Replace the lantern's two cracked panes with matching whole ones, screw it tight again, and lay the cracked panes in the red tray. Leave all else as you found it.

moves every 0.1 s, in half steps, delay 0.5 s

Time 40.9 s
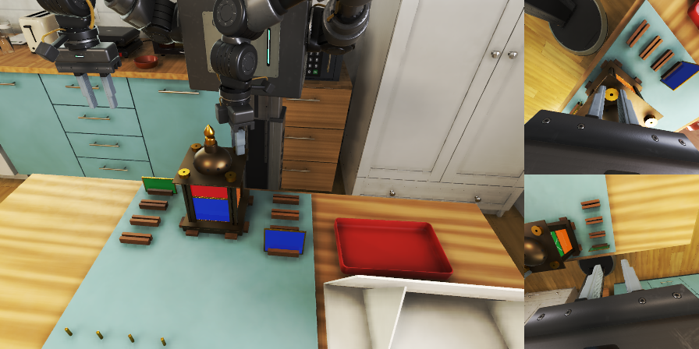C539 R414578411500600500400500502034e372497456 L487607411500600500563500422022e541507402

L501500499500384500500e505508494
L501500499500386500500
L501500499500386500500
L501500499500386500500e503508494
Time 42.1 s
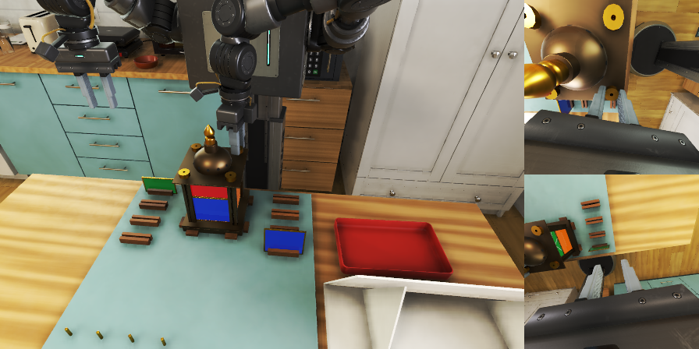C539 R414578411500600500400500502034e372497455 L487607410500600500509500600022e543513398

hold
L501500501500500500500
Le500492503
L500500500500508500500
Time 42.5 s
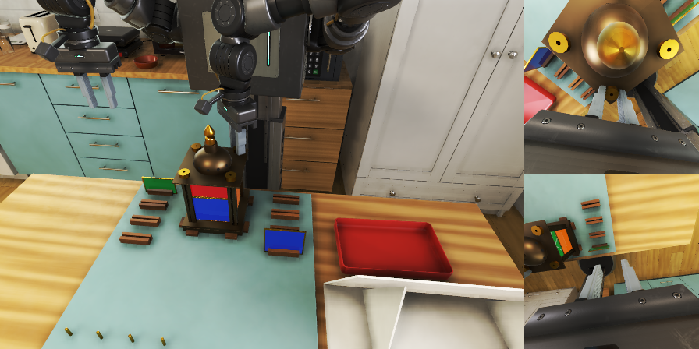C539 R414578411500600500400500502034e372497456 L487607410500600500438500578031e543516397

L500498500500546500500
L500498500500588500500
L500500500500610500500
L500500500500614500500e499488507
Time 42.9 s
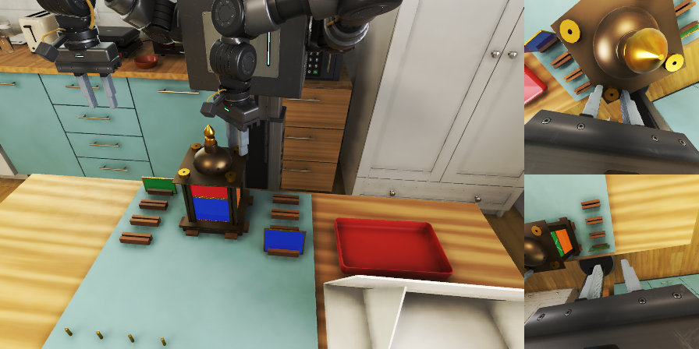C539 R414578411500600500400500502034e372497455 L487607410500600500434500575032e543515397

L500500500500614500500
L500500503500612500500
L500500500500614500500e497488506
L500500500500614500500
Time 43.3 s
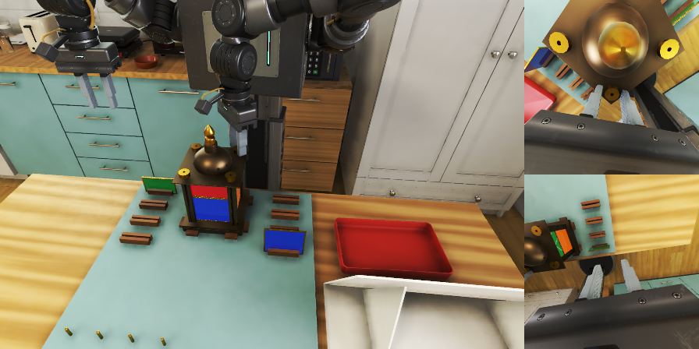C539 R414578411500600500400500502034e372497455 L487607410500600500470500595032e543514398

L500498500500614500500
L500500500500614500500e500488506
L500500500500614500500
L500500500500612500500
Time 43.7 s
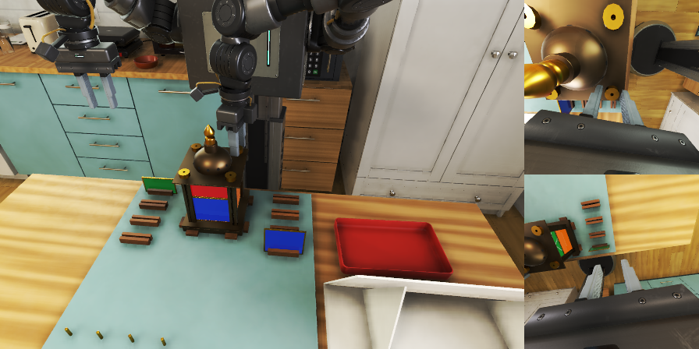C539 R414578411500600500400500502034e372497456 L487607411500600500549500587032e542512399

L500498500501614501500e500490506
L500500500501614501500
L501500501499612501500
L501500501499614501500e497488509
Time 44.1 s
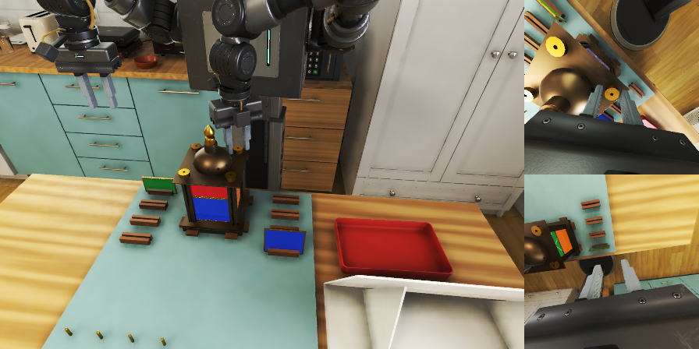C539 R414578411500600500400500502034e372497455 L487607410500600500599500513032e542509400

L500498500500614500500
L500500500500614500500
L500500500500614500500e496488507
L500500500500614500500
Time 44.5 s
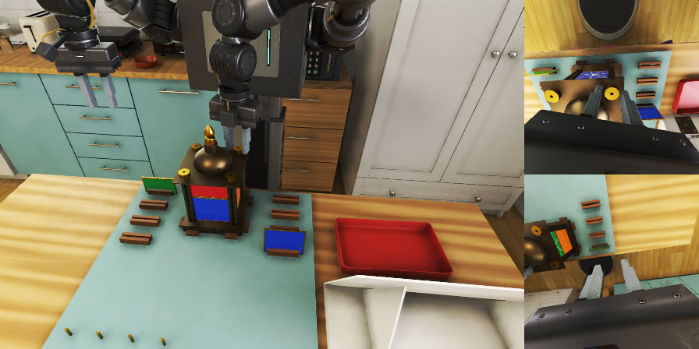C539 R414578411500600500400500502034e372497455 L487607410500600500577500437032e541508401

L500498500500614500500
L501500501500614500500
L501500501500614500500e497488509
L500500500500614500500
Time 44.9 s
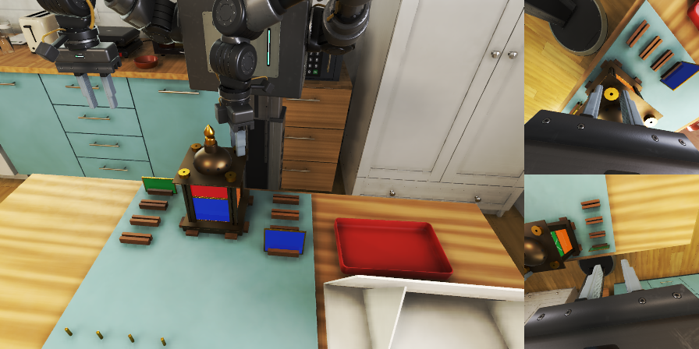C539 R414578411500600500400500502034e372497456 L487607410500600500516500401032e541505403

L500500500500614500500
L500500500500614500500e497488509
L500500500500614500500
L500500500500606500500
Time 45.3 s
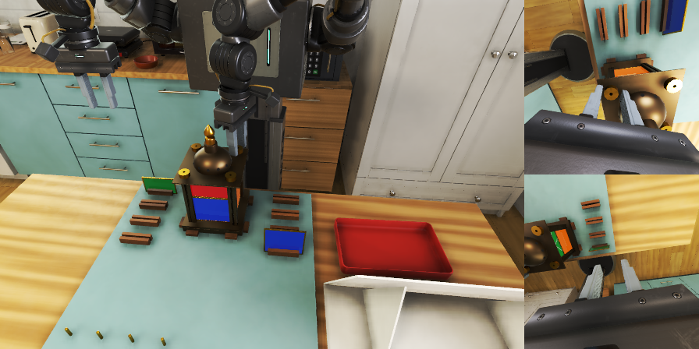C539 R414578411500600500400500502034e372497455 L487607410500600500431500428032e540503404

L500498500500568500500
hold
L501500501500504500500
L501500501500500500483
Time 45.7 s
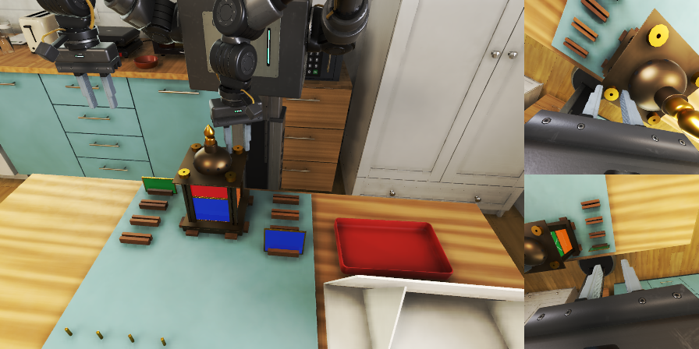C539 R414578411500600500400500502034e372497456 L487607410500600500400500492032e539501406

L500500500
hold
hold
hold
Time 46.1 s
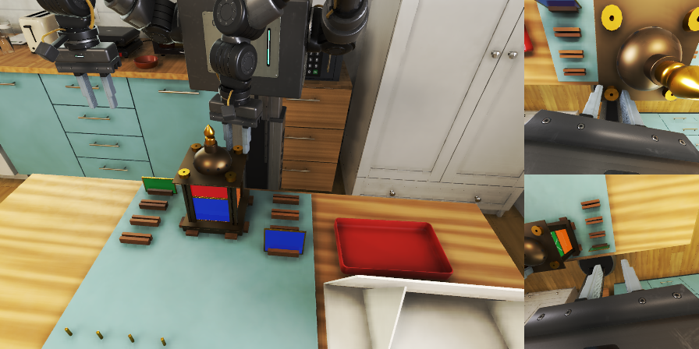C539 R414578411500600500400500502034e372497456 L487607410500600500405500532032e539501406

hold
hold
L500500500500500500490
hold
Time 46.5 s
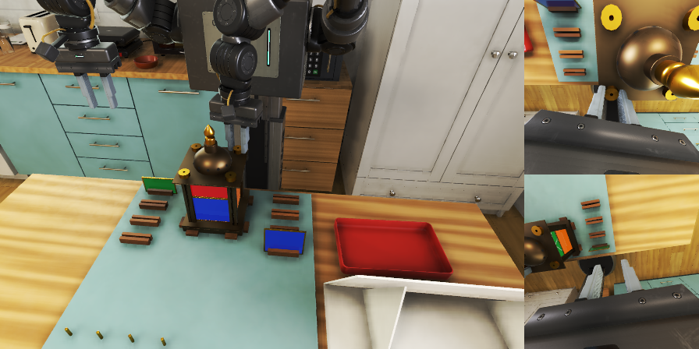C539 R414578411500600500400500502034e372497456 L487607410500600500405500532023e539501406

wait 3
L500500500500454500500e500500500
L500500500500408500500
L500500500500388500500
L500500500500388500500e504508493
L500500500500386500500
L500500500500386500500
L500500500500386500500e504510493
L500500500500386500500
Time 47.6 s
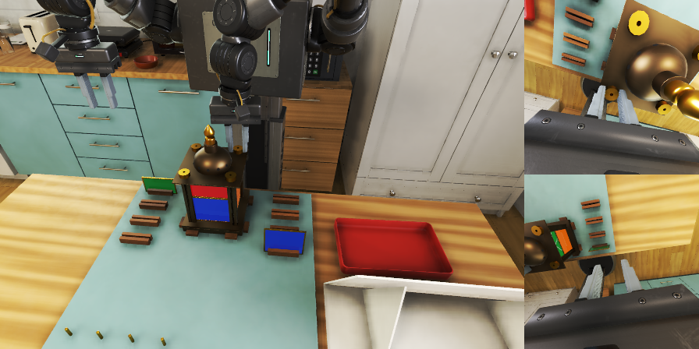C539 R414578411500600500400500502034e372497456 L487607410500600500402500481023e539502406

L500500500500386500500
L500500500500386500500e504508493
L500500500500386500500
L499500499500388500500
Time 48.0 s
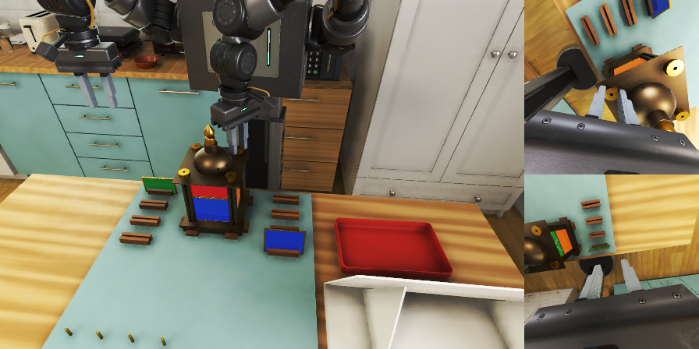C539 R414578411500600500400500502034e372497456 L487607410500600500448500415022e540504404

L499500499500386500500e503510494
L499500499500384500500
L499500499500386500500
L499500499500386500500e503508494
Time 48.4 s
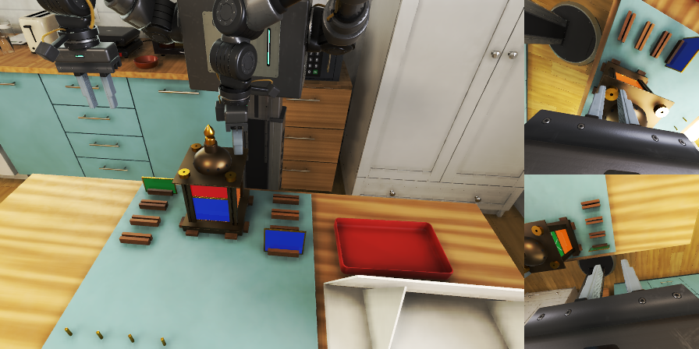C539 R414578411500600500400500502034e372497455 L487607411500600500526500404022e541506402

L499500499500386500500
L500500497500386500500
L500500497500386500500e504508496
L501500499500386500500
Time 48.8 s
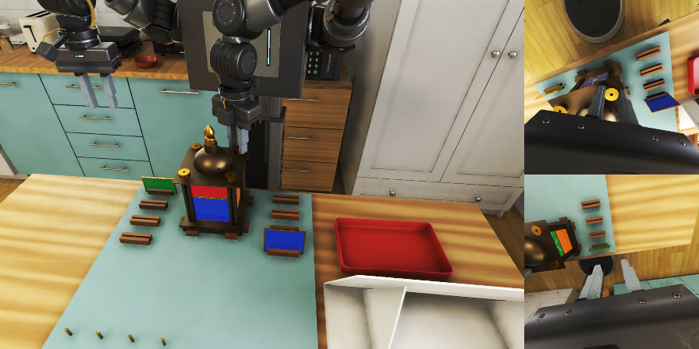C539 R414578411500600500400500502034e372497456 L487607411500600500589500454022e542508401

L501500499500386500500
L501500499500384500500
L501500499500386500500e500506497
L501500499500386500500
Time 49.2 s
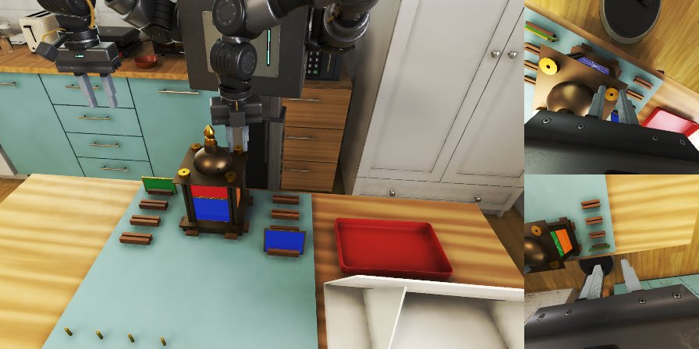C539 R414578411500600500400500502034e372497455 L487606411500600500594500534022e542510400

L501500499501386499500
L501500499501388499500
L501500499501386499500e500506497
L501500499500394500514
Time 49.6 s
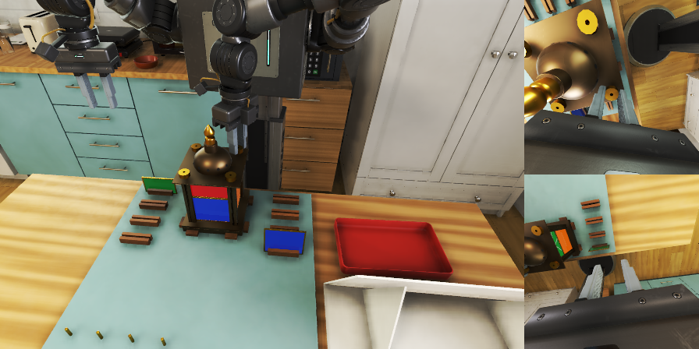C539 R414578411500600500400500502034e372497456 L487606411499600500540500592022e543512398

L500500500500432500510
L500500500500474500500
hold
hold
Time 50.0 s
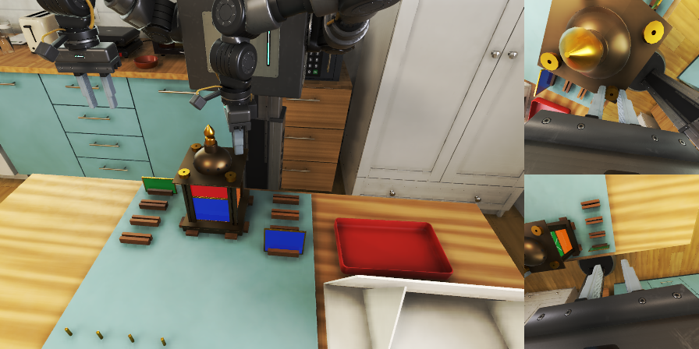C539 R414578411500600500400500502034e372497456 L487606410500600500451500587022e543514397

hold
L501500501500508500500
L501500501500546500500
L500500500500586500500
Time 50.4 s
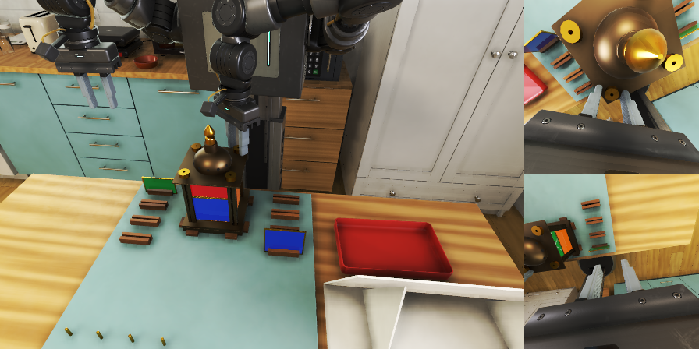C539 R414578411500600500400500502034e372497455 L487607410500600500434500575032e543515397

L500500500500608500500e496488507
L500500500500612500500
L500500500500614500500
L500498500500616500500
L500500500500612500500e496486507
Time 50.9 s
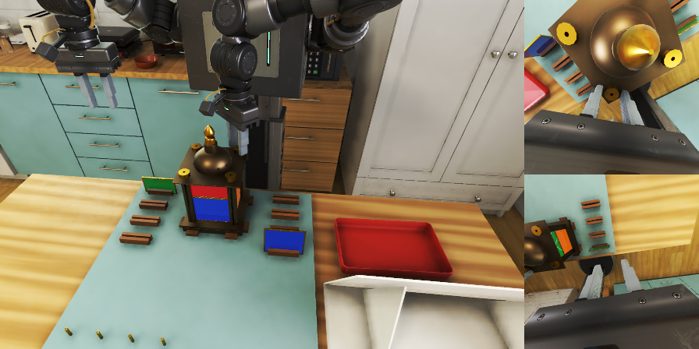C539 R414578411500600500400500502034e372497455 L487607410500600500452500588032e543515397

L500500500499614501500
L500500500499612501500
L501498501500614500500e497490506
L501500501500614500500
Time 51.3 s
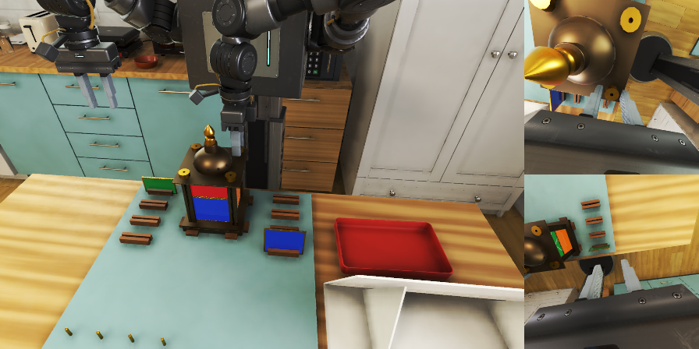C539 R414578411500600500400500502034e372497456 L487607410500600500531500595032e543513398

L500500500500614500500e496486507
L500500500500616500500
L500498500499614501500
L500500500499614501500e499490507
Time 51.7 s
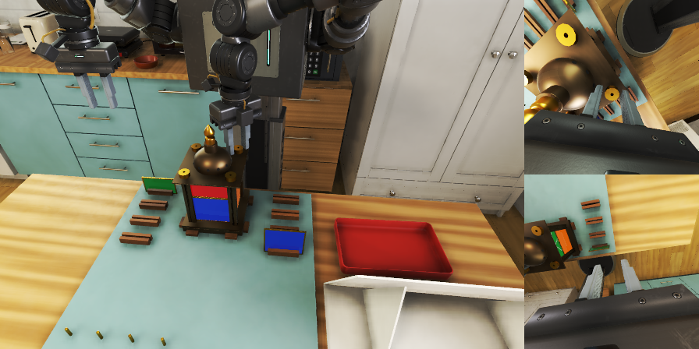C539 R414578411500600500400500502034e372497455 L487607410500600500590500543032e542510400

L500500500500612500500
L500500500500614500500
L500500500500614500500e497488509
L501500501500614500500
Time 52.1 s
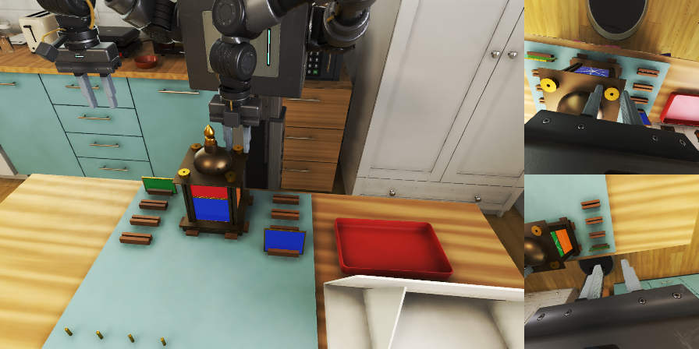C539 R414578411500600500400500502034e372497455 L487607410500600500592500462032e542508401

L501498501500614500500
L500500500500612500500e497488506
L500500500500614500500
L500500500500614500500
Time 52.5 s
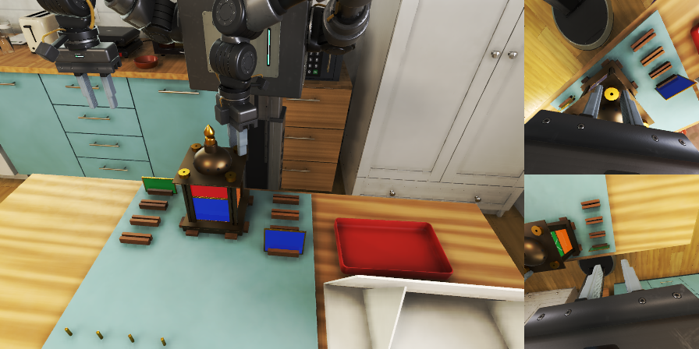C539 R414578411500600500400500502034e372497456 L487607410500600500526500403032e541506402

L500500500500614500500e497490509
L500500500500614500500
L501498501500614500500
L501500501500612500500e496488507
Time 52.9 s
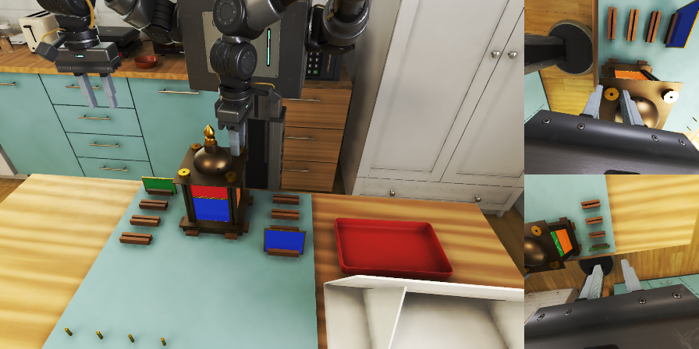C539 R414578411500600500400500502034e372497455 L487607410500600500447500415032e540504404

L500500500500608500500
L500500500500570500500
L500500500500526500500
hold
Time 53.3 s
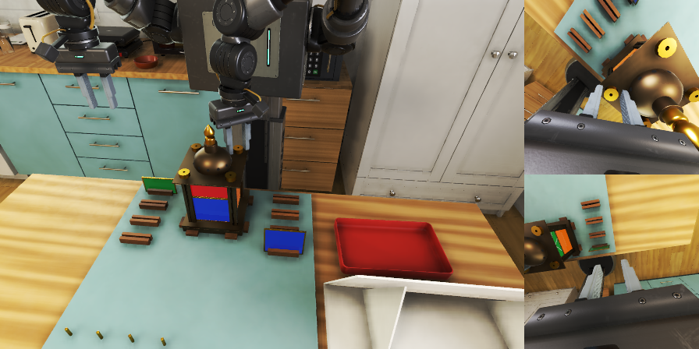C539 R414578411500600500400500502034e372497456 L487607410500600500404500472032e539502406

L500500500500500500483
hold
hold
hold
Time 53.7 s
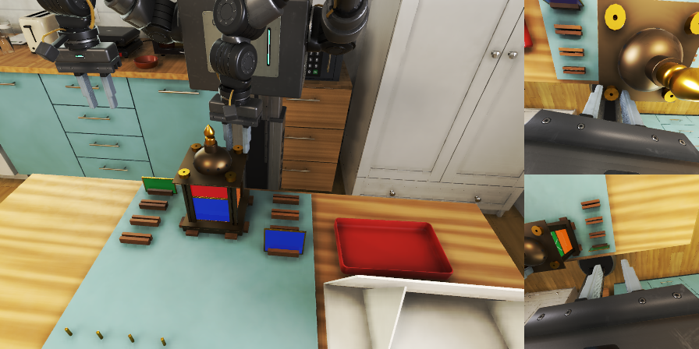C539 R414578411500600500400500502034e372497455 L487607410500600500405500532032e539500407

hold
hold
L500498500500454500500
L500498500500408500500e504506496
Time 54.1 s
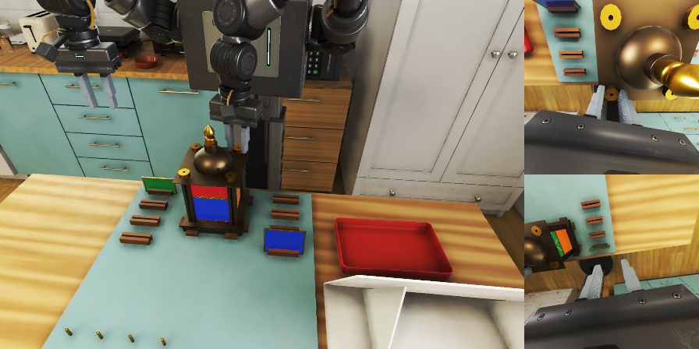C539 R414578411500600500400500502034e372497455 L487607410500600500405500533024e539500407

L500498500500388500500
L500498500500386500500
L500498500500386500500e504508493
L500498500500386500500
L500498500500384500500
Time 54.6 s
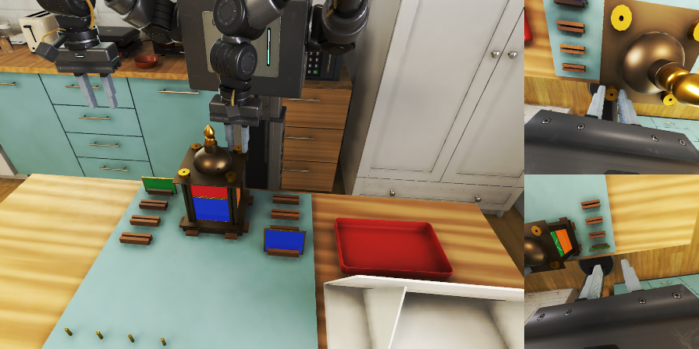C539 R414578411500600500400500502034e372497455 L487607410500600500400500502024e539501406

L500498500500386500500e504508496
L500498500500388500500
L500498500500386500500
L500498500500386500500e503506494
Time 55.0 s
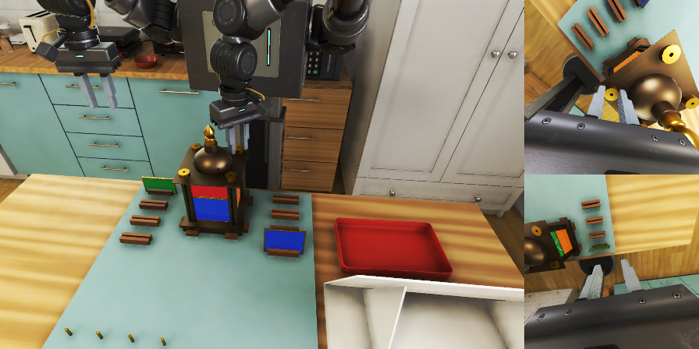C539 R414578411500600500400500502034e372497455 L487607410500600500431500428024e540503404

L500500500500386500500
L500500500500386500500
L500498500500388500500e504508496
L500498500500386500500
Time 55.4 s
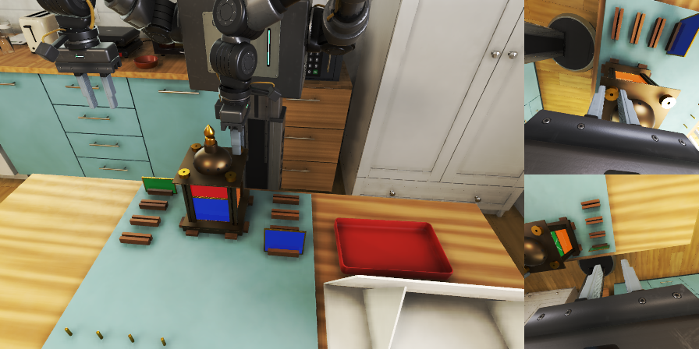C539 R414578411500600500400500502034e372497456 L487607410500600500506500400024e541506403

L500500500500384500500
L500500500500386500500e503508494
L500498500500388500500
L500500500500388500500
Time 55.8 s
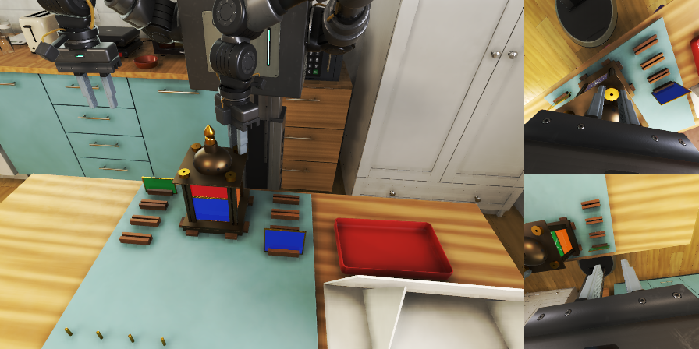C539 R414578411500600500400500502034e372497455 L487606411500600500583500445024e541507401

L500500500500386500500e503508494
L501500499500386500500
L501498499500386500500
L501500499500386500500e504508496
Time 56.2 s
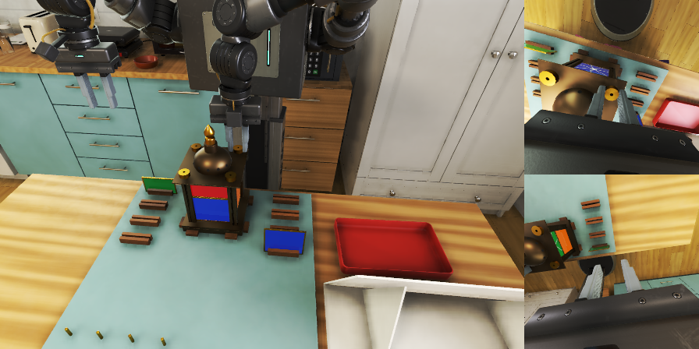C539 R414578411500600500400500502034e372497456 L487606411500600500597500523024e542509400

L500500500500386500500
L500500500500386500500
L500500500500388500500
L500500500500386500500e500506497
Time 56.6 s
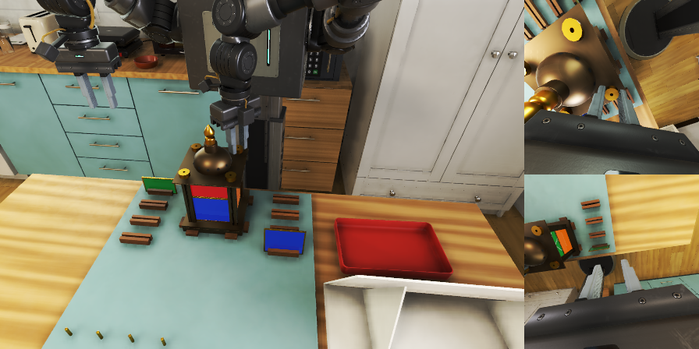C539 R414578411500600500400500502034e372497455 L487606411500600500557500582024e543512399

L500500500500392500514
L500500500500430500509
hold
L500500500500496500500
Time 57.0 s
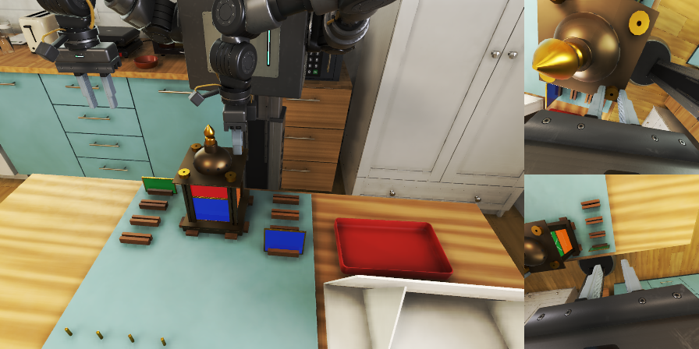C539 R414578411500600500400500502034e372497456 L487606410500600500480500598023e543514398

L500498500500506500500
L501498501500542500500
L500500500500582500500
L500500500500602500500e502488504
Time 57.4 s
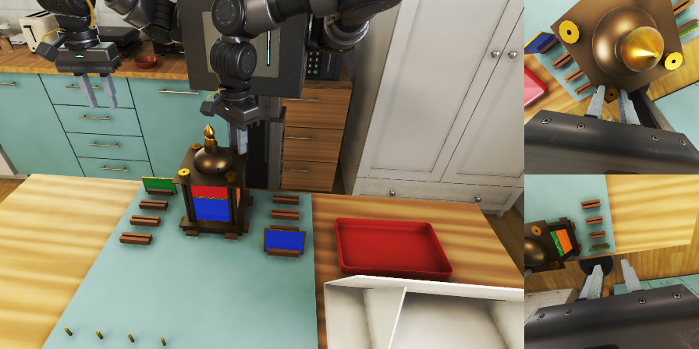C539 R414578411500600500400500502034e372497456 L487606410500600500434500575032e543515397

L500500500500606500500
L501500501500604500500
L500500500500606500500e497490506
L500500500500604500500
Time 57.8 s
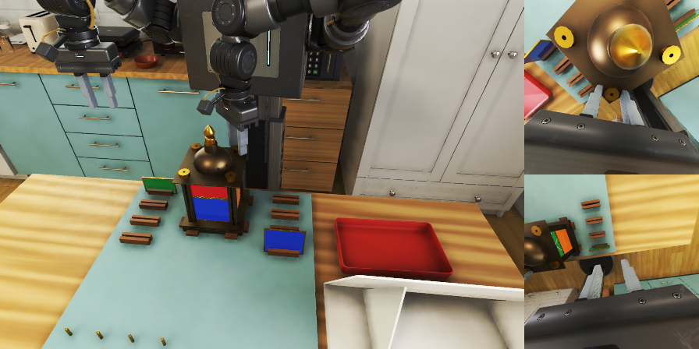C539 R414578411500600500400500502034e372497456 L487606410500600500458500591032e543515397

L500500500500604500500
L500500500500604500500e499488507
L500498500500604500500
L501498501500606500500
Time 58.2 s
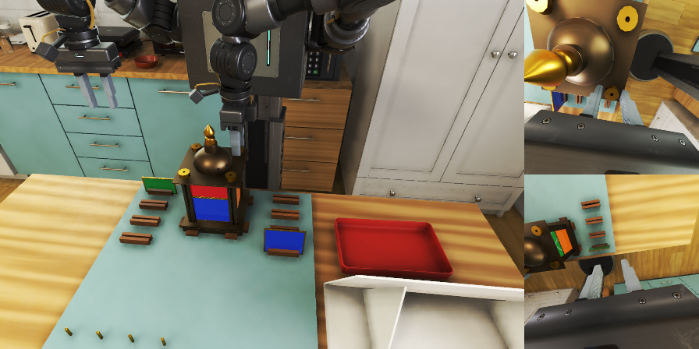C539 R414578411500600500400500502034e372497455 L487606410500600500542500591032e543512398

L500500500500604500500
L500500500499604501500e497488506
L500500500499606501500
L500500500500606500500
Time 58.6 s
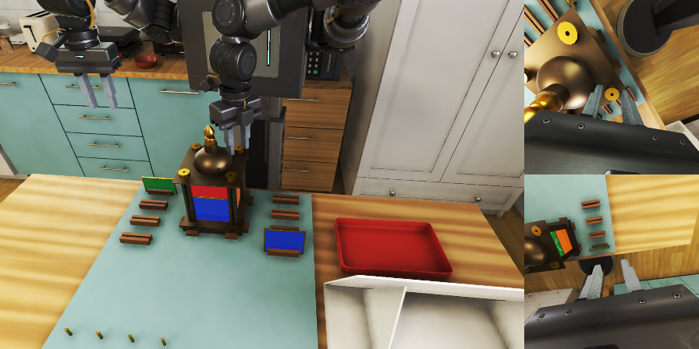C539 R414578411500600500400500502034e372498456 L487606410500600500593500537032e542510400

L501500501500606500500e499490507
L500498500500604500500
L500498500500604500500
L500500500500606500500
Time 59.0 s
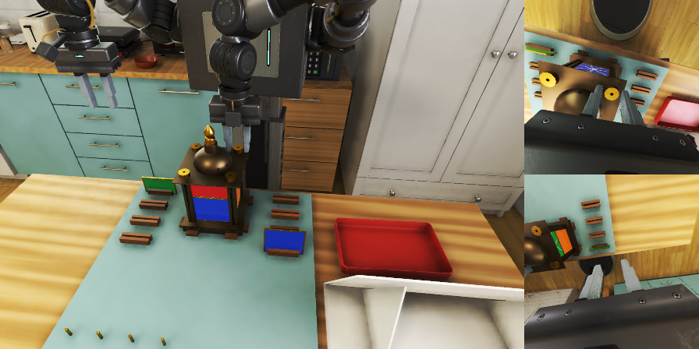C539 R414578411500600500400500502034e372497455 L487606410500600500596500472032e542508401

L501500501500604500500e497488509
L501500501500606500500
L500500500500598500500
L500500500500562500500
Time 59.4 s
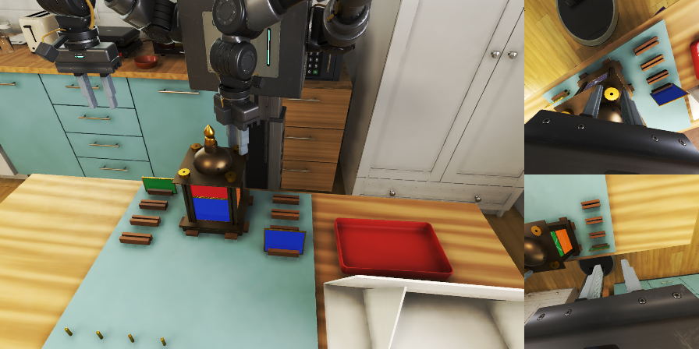C539 R414578411500600500400500502034e372497455 L487606410500600500542500409032e541506402

L500500500500524500500
hold
L500500500500500500483
hold
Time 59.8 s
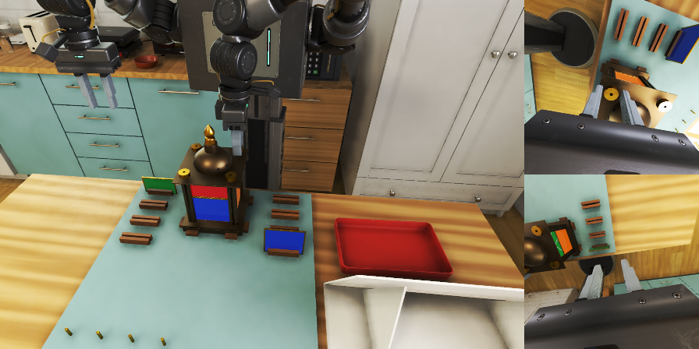C539 R414578411500600500400500502034e372497456 L487606410500600500472500404032e541505403

hold
hold
hold
hold
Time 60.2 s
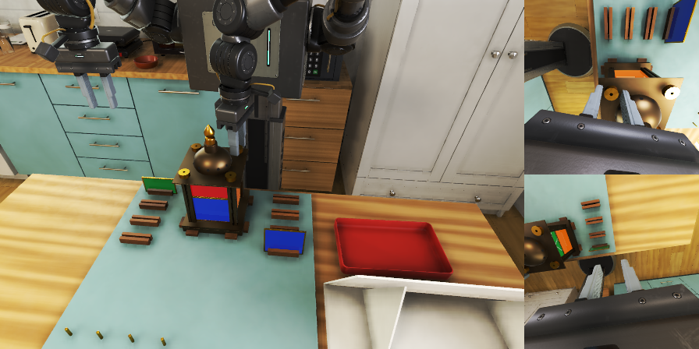C539 R414578411500600500400500502034e372497456 L487606410500600500468500405027e540504404

L500500500500456500500e501500499
L500500500500412500500
L500498500500392500500
L500498500500390500500e504506496
L500498500500390500500
L500498500500392500500
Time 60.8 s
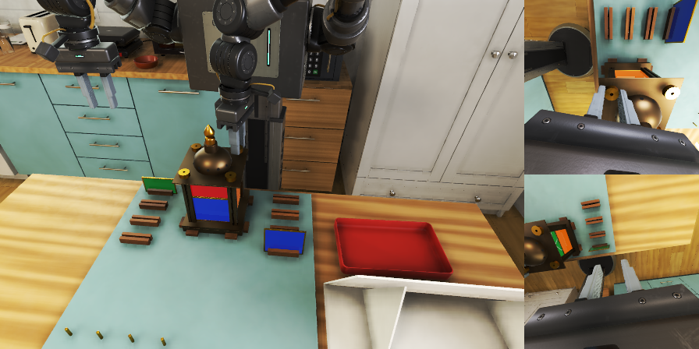C539 R414578411500600500400500502034e372497456 L487606410500600500479500402024e540505403

L500498500500392500500e505508494
L500498500500392500500
L500498500500390500500
L500498500500390500500e504504496
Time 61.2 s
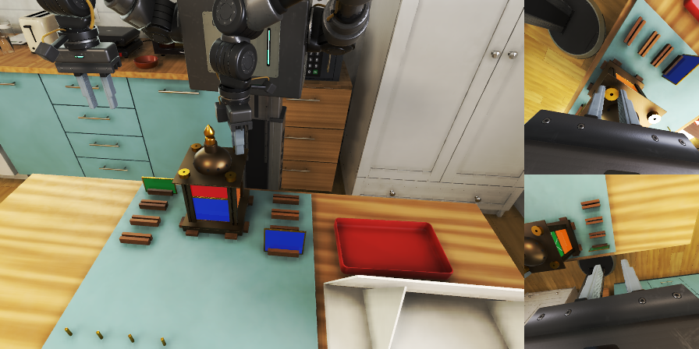C539 R414578411500600500400500502034e372497456 L487606410500600500546500411024e541506402

L500496500500392500500
L500496500500390500500
L500496500500390500500
L500496500500390500500e503506497
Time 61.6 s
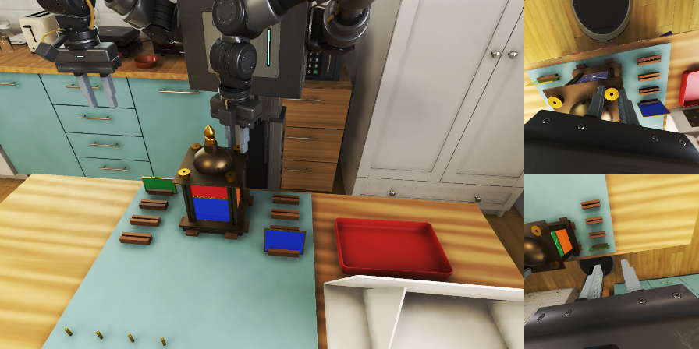C539 R414578411500600500400500502034e372498456 L487606410500600500595500470024e542509401

L500496500500390500500
L500496500500390500500
L500500500500390500500e501506496
L500500500500392500500
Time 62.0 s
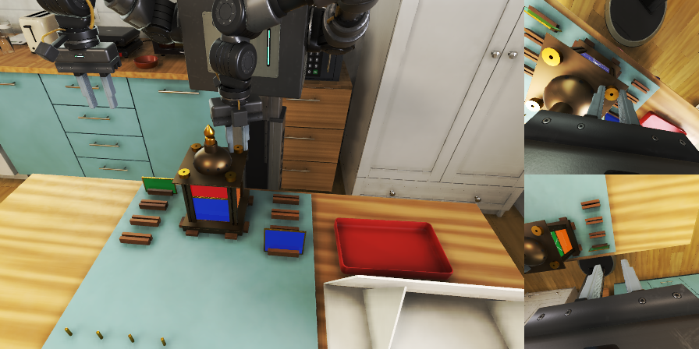C539 R414578411500600500400500502034e372497456 L487606410500600500589500546024e542511399

L500498500500390500500
L500498500500396500500
L501500501500434500500
L501500501500474500500
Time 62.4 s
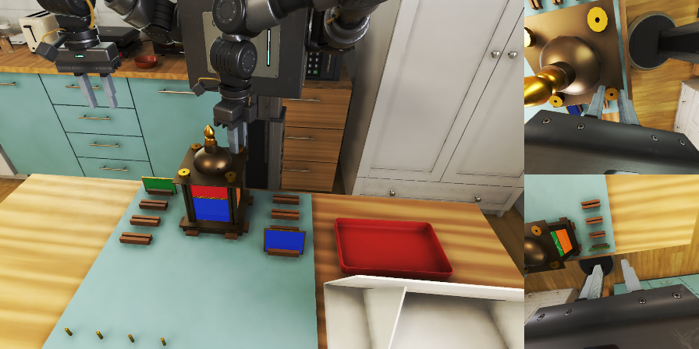C539 R414578411500600500400500502034e372497456 L487606410500600500530500596024e543512399

hold
hold
R516504504500494500500e510494495 L500484500
R534512505500488500500e518494487 L504472496
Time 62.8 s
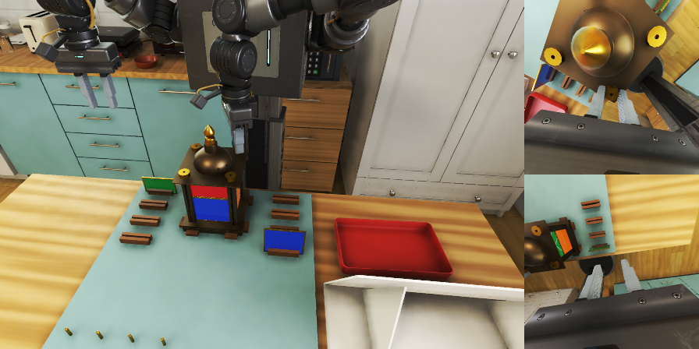C539 R414578411500600500400500502034e372497455 L487605410500600500457500590024e543514398

R558520508500480500500e530498474 L523474478
R577528512500474500500 L547484459
R591532511500468500500 L566496439e571498498
R598534513500466500500 L577506427e576504498
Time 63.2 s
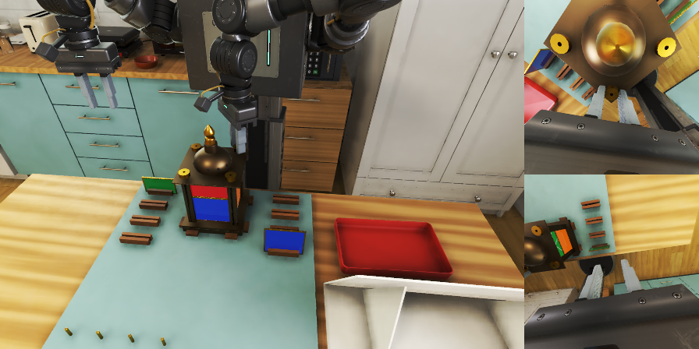C539 R414578411500600500400500502034e372497455 L487605410500600500453500588024e544513398

R599536514500464500500 L581512420e576514498
R597536514500466500500 L575516417e568520498
R591538511500466497500 L565524413e551524496
R579540506500470497500 L554534411
